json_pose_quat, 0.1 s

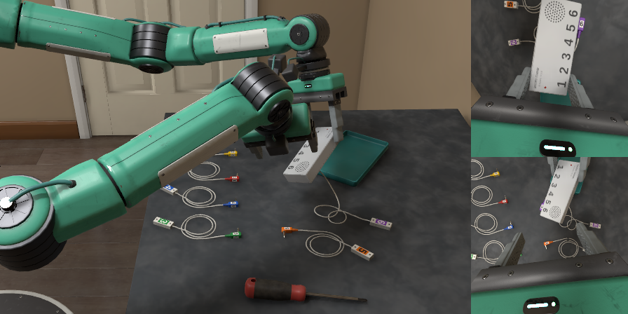R 771 55 186, 14 58 -80, 98 4 21, 88. L 837 209 125, 23 -34 -91, -77 50 -39, 60. Camera 832 -813 739, -14 82 -55, 99 16 -1
{"right": {"position": [0.771, 0.055, 0.186], "rotation": [0.148, -0.633, -0.707, -0.278], "gripper": 0.088}, "left": {"position": [0.837, 0.209, 0.125], "rotation": [0.024, -0.453, 0.866, -0.210], "gripper": 0.060}}

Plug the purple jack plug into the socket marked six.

{"right": {"position": [0.772, 0.055, 0.186]}, "left": {"position": [0.841, 0.210, 0.130], "rotation": [0.050, -0.384, 0.902, -0.191], "gripper": 0.050}}
